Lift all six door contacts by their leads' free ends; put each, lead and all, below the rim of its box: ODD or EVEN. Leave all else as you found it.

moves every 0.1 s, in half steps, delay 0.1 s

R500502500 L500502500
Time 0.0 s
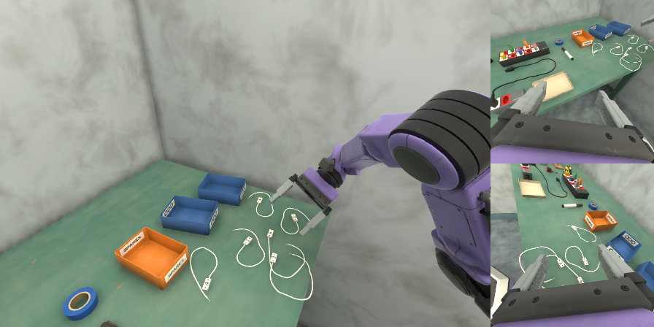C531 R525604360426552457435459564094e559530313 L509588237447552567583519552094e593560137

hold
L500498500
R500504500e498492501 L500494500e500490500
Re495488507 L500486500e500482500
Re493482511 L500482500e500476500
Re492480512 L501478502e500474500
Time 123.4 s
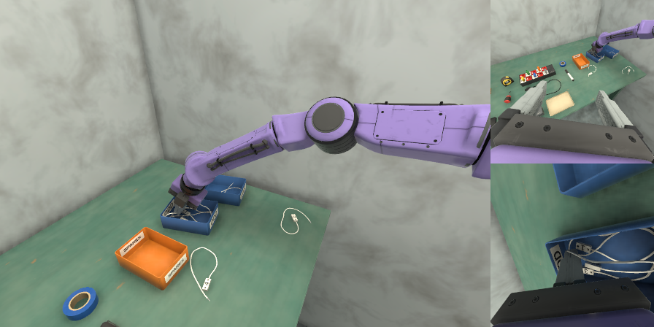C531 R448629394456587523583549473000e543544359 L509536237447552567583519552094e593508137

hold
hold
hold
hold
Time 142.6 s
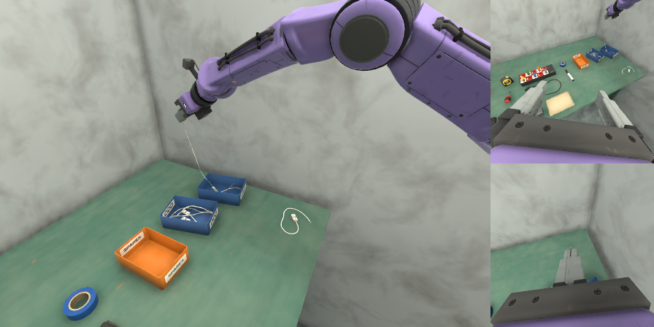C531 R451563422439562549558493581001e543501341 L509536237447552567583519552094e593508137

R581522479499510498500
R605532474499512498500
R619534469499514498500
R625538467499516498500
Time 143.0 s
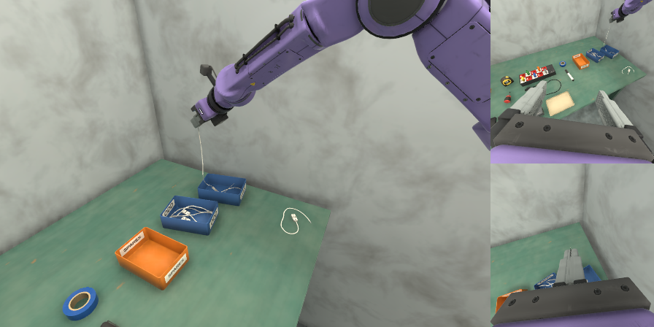C531 R465566419442562553563493578001e549492340 L509536237447552567583519552094e593508137

R627538467499516498500
R627540467499516498500e574452515
R626540468499516498500e570460513
R620538470499514498500e560468508
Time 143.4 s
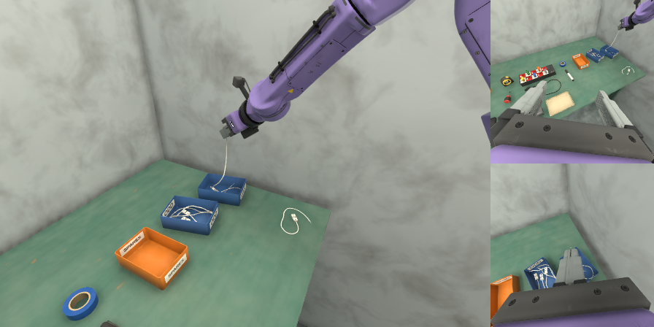C531 R487572413447562558570493571001e563481344 L509536237447552567583519552094e593508137

R608534472499514498500
R583528479499510498500
R557520488499508498500
R529512495
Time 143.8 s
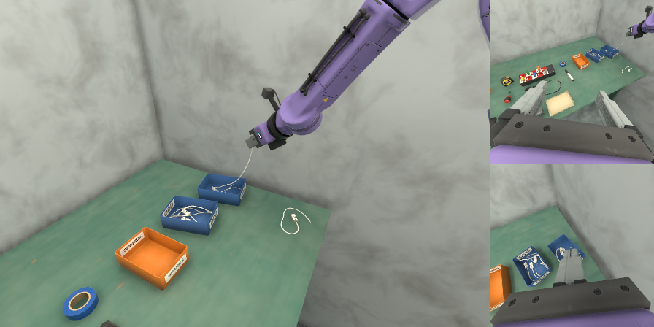C531 R505577408451562561574493566001e573477346 L509536237447552567583519552094e593508137

hold
R503504500
hold
hold
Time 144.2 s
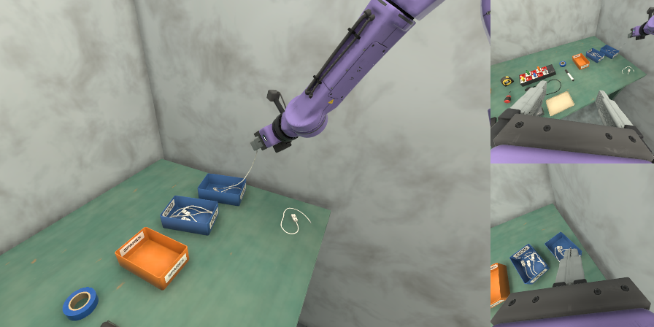C531 R507578408453563562575493565001e574476347 L509536237447552567583519552094e593508137

hold
hold
hold
hold
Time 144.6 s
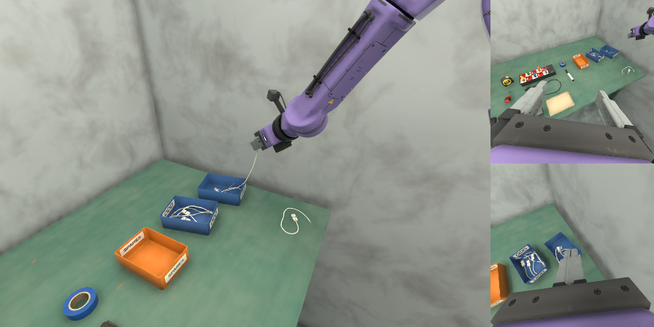C531 R507578408453563561575493565001e574476347 L509536237447552567583519552094e593508137

hold
hold
hold
hold
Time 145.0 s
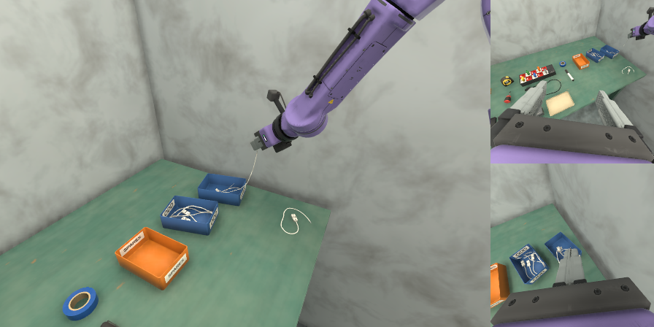C531 R507578408453563562575493565001e574476347 L509536237447552567583519552094e593508137

hold
hold
hold
hold
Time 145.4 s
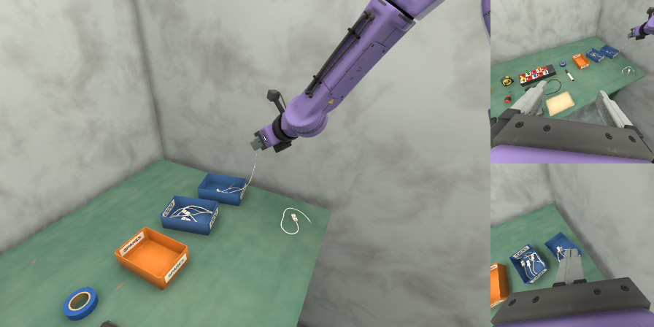C531 R507578408453563562575493565001e574476347 L509536237447552567583519552094e593508137

hold
hold
hold
hold
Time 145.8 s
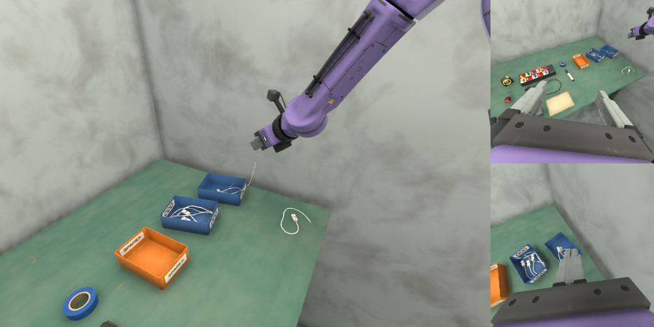C531 R507578408453563562575493565001e574476347 L509536237447552567583519552094e593508137

hold
hold
hold
hold
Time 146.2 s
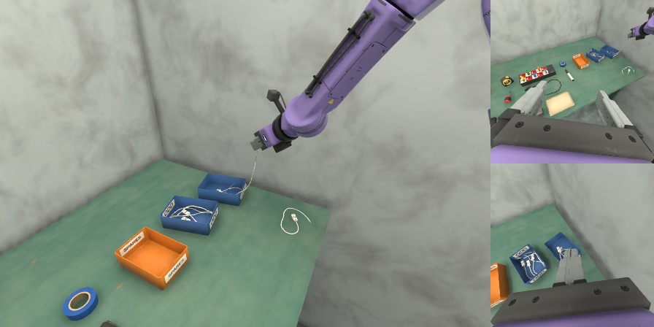C531 R507578408453563562575493565001e574476347 L509536237447552567583519552094e593508137

hold
hold
hold
hold
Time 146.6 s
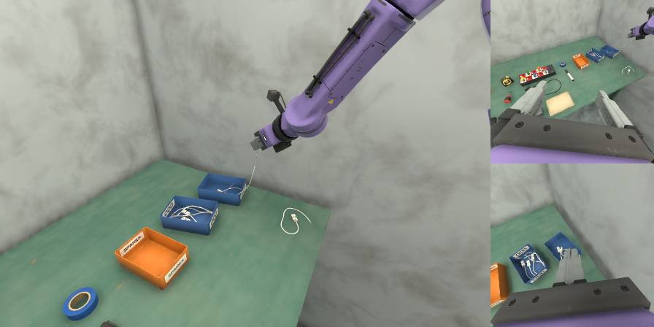C531 R507578408453563562575493565001e574476347 L509536237447552567583519552094e593508137

hold
hold
hold
hold
